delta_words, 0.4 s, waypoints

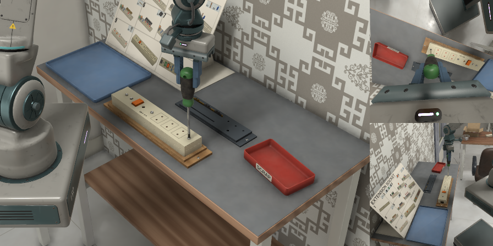R -2 728 1132, -1 100 1, -91 -1 41, 31. Base. Camera 951, -1 60 80, 100 1 0

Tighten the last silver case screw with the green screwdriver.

R up 6 ccw 7 close 9 B500500500
